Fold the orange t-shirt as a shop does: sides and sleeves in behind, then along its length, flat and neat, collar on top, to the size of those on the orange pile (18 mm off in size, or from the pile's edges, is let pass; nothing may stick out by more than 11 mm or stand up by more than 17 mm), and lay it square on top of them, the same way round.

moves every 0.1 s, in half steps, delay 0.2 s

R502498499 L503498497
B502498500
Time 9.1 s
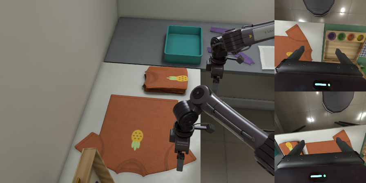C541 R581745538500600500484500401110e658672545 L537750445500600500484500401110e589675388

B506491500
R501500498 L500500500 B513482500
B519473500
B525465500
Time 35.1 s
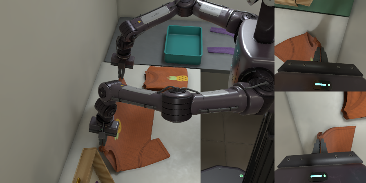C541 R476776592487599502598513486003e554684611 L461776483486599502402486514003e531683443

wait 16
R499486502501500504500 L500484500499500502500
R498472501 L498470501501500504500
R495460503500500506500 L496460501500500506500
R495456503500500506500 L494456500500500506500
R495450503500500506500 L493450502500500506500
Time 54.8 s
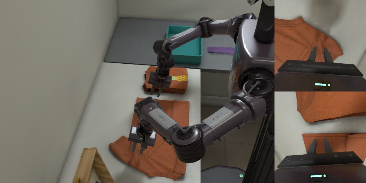C541 R519800584480598503597521486025e586729633 L496799492479598503403479513025e539707424

R461510506499500487500e451480476 L445504528497500487500
R461512506497500487500e450478472 L442504530499500487500
R462510504497500489500e449478467 L445502528499500489500
R464508503499500489500e453478467 L449500526497500489500
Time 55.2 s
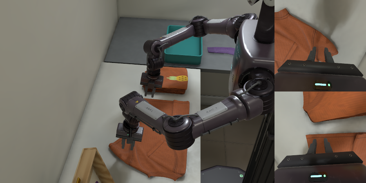C541 R511802585489599502598511486025e577725630 L484801498489599502402489514028e533707437

R470508504499500489500e454478465 L454502523497500489503
R474506505498500491500e459482466 L459502520498500491500
R476504504500500494500e467486468 L469500514500500494500
R487502501 L483498508
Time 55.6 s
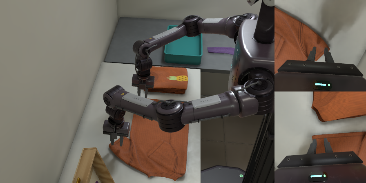C541 R502805586498600500599502486025e567720623 L473801504498600500401498514028e528708456

hold
R504496499500500500500
hold
hold
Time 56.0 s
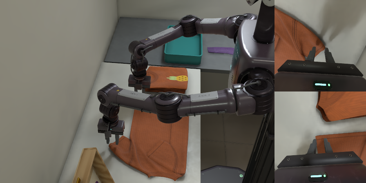C541 R500805587500600500599500486025e563718619 L469802505500600500401500514031e528708466

hold
hold
hold
hold
hold
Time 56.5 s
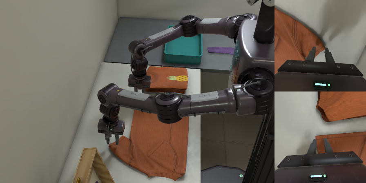C541 R500805587500600500599500486025e563718619 L469802505500600500401500514031e528708466

R502506499 L507512496
R502514499e492498490 L509526496
R503518497e491496489 L511530497
R501514496e491498489 L511528499
R501510498e492502490 L509518498
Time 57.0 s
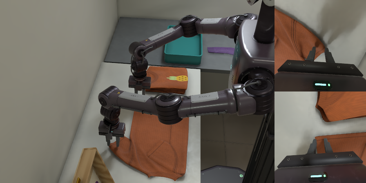C541 R500807587500600500599500486025e563718619 L469805505500600500401500514031e528710466

R502506499 L507508498500500500497
R504504499 L505504497
R504502499 L504504499
R502502501 L504504499500500500496
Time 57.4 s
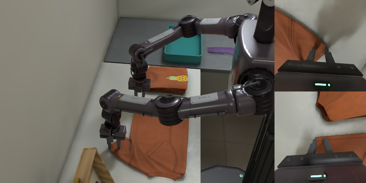C541 R500810586500600500599500486025e562717618 L470809505500600500401500514031e528712467

R502504501 L504504499
R502504499 L505504497500500500503
R502504499 L505506497
hold
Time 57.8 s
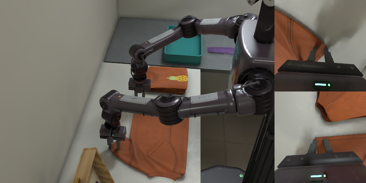C541 R500811587500600500599500486025e562718618 L470810505500600500401500514027e529713468

hold
hold
hold
R502504499500500500496 L505504497500500500496
hold
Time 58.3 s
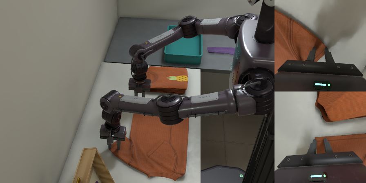C541 R500811587500600500599500486025e562718618 L470811505500600500401500514030e529713469

hold
hold
hold
hold
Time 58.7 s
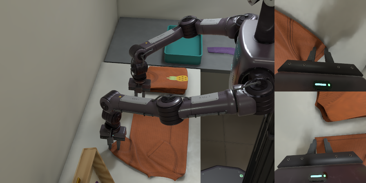C541 R500811587500600500599500486025e562718618 L470811505499600500401499514026e529713469

hold
hold
hold
hold
hold
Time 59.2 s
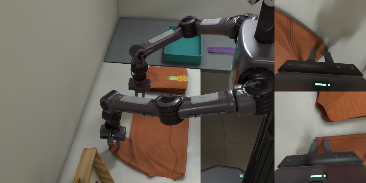C541 R500811587500600500599500486022e562718618 L470811505500600500401499514026e529713469

hold
R504504499500500500495 L505504497498500499495
hold
R507504498
hold
R507504498500500500490 L507504498501500498494
hold
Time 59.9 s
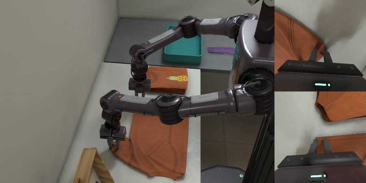C541 R500811587500600500599500486021e562718618 L470811505499600500401499514021e529713469

R504504499
R506504500
R506504500500500500497 L507504498500500500495
R506504500
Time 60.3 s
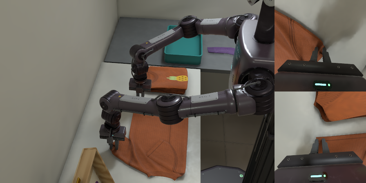C541 R500811586500600500599500486012e562718618 L470811505500600500401500514015e529713469

R507504498 L507504498500500500497
hold
R506504500500500500495 L507504498501500498495
R508504500
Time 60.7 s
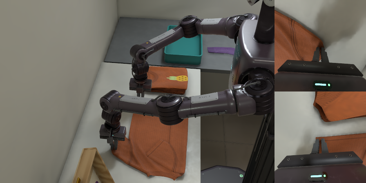C541 R501811586500600500599500486007e563718619 L470811505499600500401499514006e529713469

hold
R507504498
R509504498
R509504498
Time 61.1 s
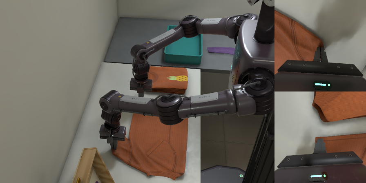C541 R501811586499600500599501486000e563718620 L470811505500600500401500514002e529713469

hold
R506504500
hold
hold
R506492500 L507498498
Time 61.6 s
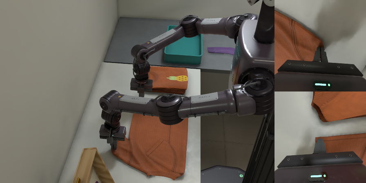C541 R502811586499600500599501486000e564718620 L470811505500600500401500514002e529713469

R508480500501500498540e494484500 L507494498
R507476498500500500540e493478502 L505488497
R505480495500500500540e496482501 L505484497
R505490497500500500540e495492496 L505484497499500502500
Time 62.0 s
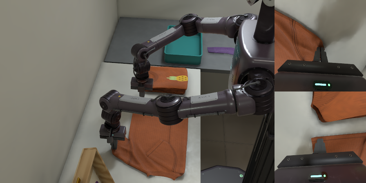C541 R503808586500600500599500486000e564717621 L470810505500600500401500514002e529713468

R502496499500500500529 L505486497
R502498499 L505486497
L504486499
hold
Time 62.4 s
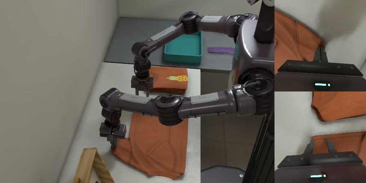C541 R503807586500600500599500486042e564714622 L470807505500600500401500514002e528711466

L505496497
hold
hold
hold
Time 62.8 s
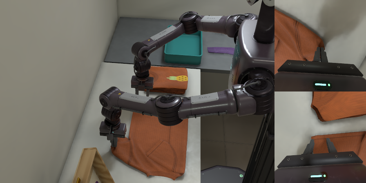C541 R503806586500600500599500486043e564714622 L470806505500600500401500514002e528710465

R502510501
R502520501
R502516501
R502508499
R502504499
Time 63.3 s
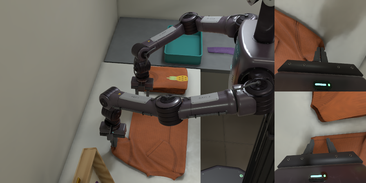C541 R503808586500600500599500486043e563715621 L470806505500600500401500514002e528710465

R502504499
R501504498
R502506499
L502498499
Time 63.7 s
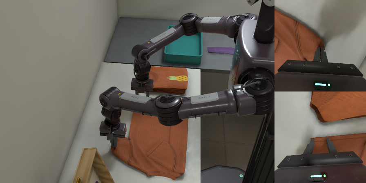C541 R503810586500600500599500486043e563716621 L470806505500600500401500514002e528710465

hold
R502504501500500500494
hold
hold
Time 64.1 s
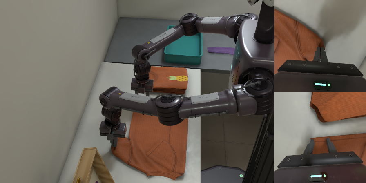C541 R503811586500600500599500486043e563716620 L470805505500600500401500514002e528710466

hold
hold
hold
hold
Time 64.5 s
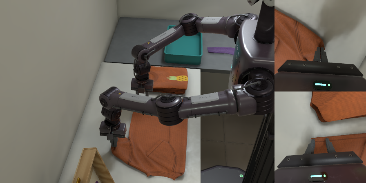C541 R503811586500600500599500486037e563716620 L470806505500600500401500514002e528710466

hold
R504504499500500500495
hold
R506504500
hold
R506504500500500500495
hold
R506504500
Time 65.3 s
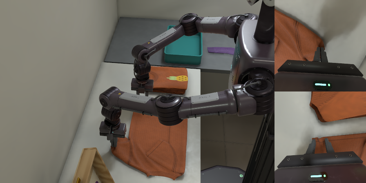C541 R503811586500600500599500486027e563716621 L470806505500600500401500514002e528710466

hold
R508504500500500500495
R511504499
hold
hold
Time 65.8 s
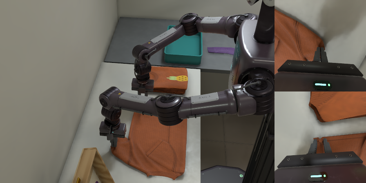C541 R504811586500600500599500486022e564716621 L470806505500600500401500514002e528710466

R506504500501500498494
R509504498
R509506498
hold
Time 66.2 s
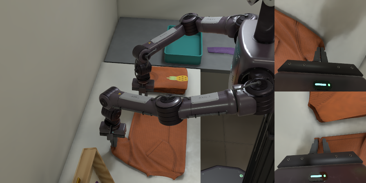C541 R504811586500600500599500486016e564716621 L470805505500600500401500514002e528710466

R509504498500500500494
R511504499
hold
hold
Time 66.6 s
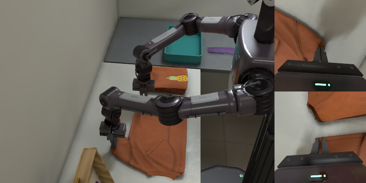C541 R505811586500600500599500486010e564716622 L470806505500600500401500514002e528710466

R508506500500500500495
R511504499500500500495
hold
hold
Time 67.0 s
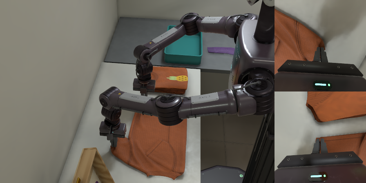C541 R505811585499600500599501486004e565716622 L470806505500600500401500514002e528710466

hold
R506506502501500498490
hold
hold
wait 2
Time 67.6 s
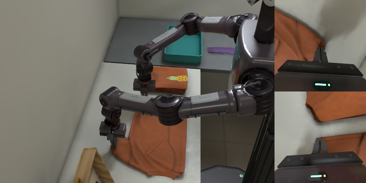C541 R506811585500600500599500486004e565716622 L470805505500600500401500514002e528710466

hold
hold
R506500500 L502494492
R506496502 L499488487
R504492501 L496484484
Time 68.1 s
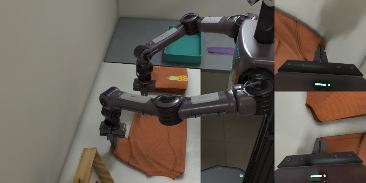C541 R506811585500600500599500486004e565716622 L470805505500600500401500514002e528710466

R504488499 L498484485
R504486499 L498486483
R504486501 L500486484
R504488499499500502500 L509474488499500502500
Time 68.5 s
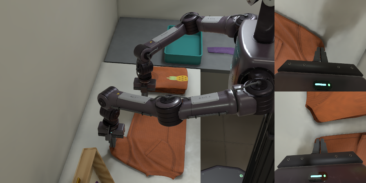C541 R506809586500600500599500486004e565716623 L469803502500600500401500514002e528709463

R506488500501500504500 L521462491501500504500e499476458
R506488500500500506500 L529456491502500507500e500466448
R506488500500500506500 L531456492500500506500e504466455
R506488500502500507500 L529458493500500506500e503464466
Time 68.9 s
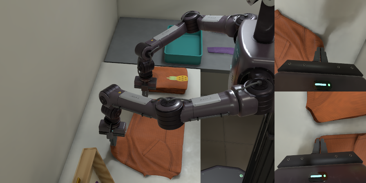C541 R507807586498600500599502486004e566715625 L471797500497600500401497514002e528705456

R506490500502500507500 L529460493501500504500e504464470
R506490500502500507500e503502503 L533466494502500507500e507466467
R509492498502500509500e509494511 L537472493502500509500e510476463
R509492498501500511500e511496511 L539474494502500509500e513486466
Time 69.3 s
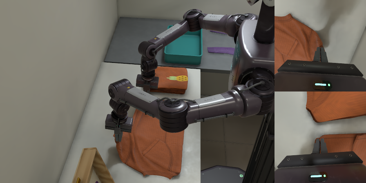C541 R508805586493600501599507486004e569714627 L477788498492600501401492514002e529697446

R509492498501500511500 L541476495502500507500
R509494498500500508500 L541476495502500509500
R509494498502500509500 L539478494502500509500
R511494499502500509500 L539486494502500509500
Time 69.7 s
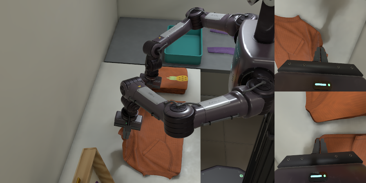C541 R509803585486599502598514486004e572714631 L486782497486599502402486514002e532692436

R511496499501500511500 L541494495501500511500
R510498501503500511500 L545496494501500511500
R511498499503500511500 L545498494502500509500
R511496499501500511500 L543498493502500509500
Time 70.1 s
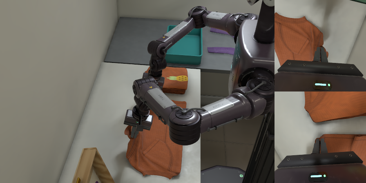C541 R511802585479598503597522486004e576714633 L494780496478598504403478514002e536692429

R511496497501500511500 L543500493501500511500
R511498499501500511500 L543508493501500511500e511502484
R511502499501500511500 L543516493501500511500
R511502499503500511500 L543520495503500511500
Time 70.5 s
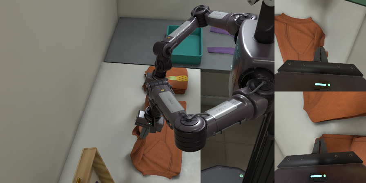C541 R513802585471596505595529487004e579714636 L504780495471596505405471513002e539693423

R509500498503500511500 L545522494503500511500
R509502498501500511500 L545520494501500511500
R511502499501500511500 L541518493502500509500
R509500498 L526512497500500506500
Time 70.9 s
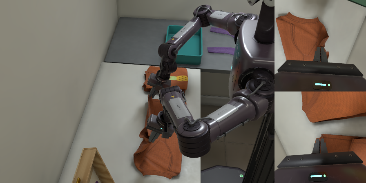C541 R515802585463593506592537487004e583714638 L513785494463593506408463513002e541695419

hold
hold
hold
hold
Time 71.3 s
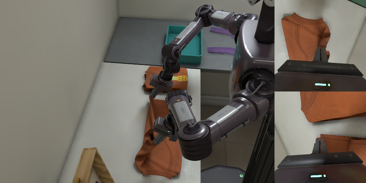C541 R516803585460592507591540487004e585715639 L517787493460591506410459513002e542697419

hold
hold
L500498500
hold
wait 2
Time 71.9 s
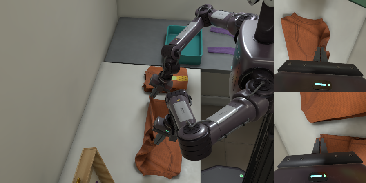C541 R516803585460592507591540487004e585715639 L517787493460591506409459513002e542697419

hold
R504500499501500504500 L511510499501500502500
R504502499502500507500 L519522499500500506500
R506504500502500507500 L523526498500500506500
R504502499500500506500 L523524500502500507500
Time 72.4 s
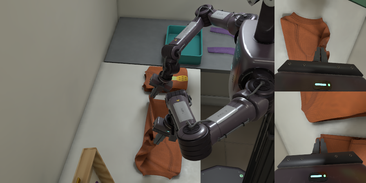C541 R516803585459591507590541487004e586715640 L518788493459591507410459513002e542698418

R504502499500500506500 L523526498502500507500e504512501
R504502499500500506500 L523524498500500506500
R504504499502500507500 L519522499500500506500
R504502499502500509500 L516520500501500504500
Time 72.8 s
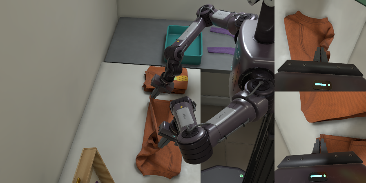C541 R517804585455589508588546488004e587715640 L522794493455589507412454512002e543701418

R504502499502500509500 L515518498501500504500
R504502499502500509500 L515516498503500505500
R504502499500500508500 L517518498503500505500
R504502499502500509500 L515518498501500504500
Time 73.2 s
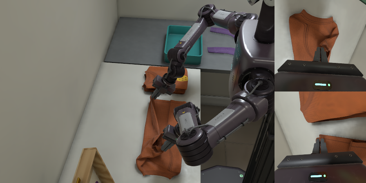C541 R517805584450586509586550488004e589716641 L526798493452587508414451512002e543705419

R502504499502500509500 L515518498501500504500
R502502499502500509500 L515516500501500504500
L509510498
L504502499
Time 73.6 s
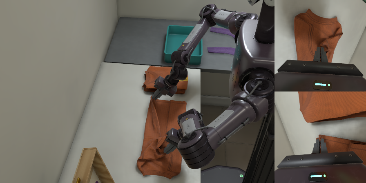C541 R518805584445583509582556489004e592716642 L529803493449586509415448511002e544706418

hold
hold
hold
L502498499499500502500
hold
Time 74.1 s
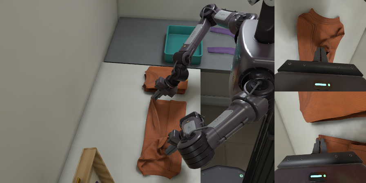C541 R518806584444582510581557489004e592716642 L530804493448585509416447511002e544707418

hold
L500500500
hold
hold
hold
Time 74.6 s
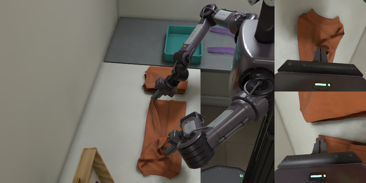C541 R518806584444582510581557489004e592716642 L530804493448585508416447512002e544707418

hold
R500498500500500500513 L506500500500500500514
R498498501500500500515 L510502501500500500516
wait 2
R502498499
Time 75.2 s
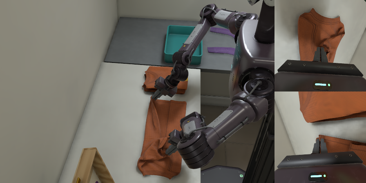C541 R518806584444582510581557489004e592716642 L530804493448585508416447512002e544707419

hold
hold
hold
hold
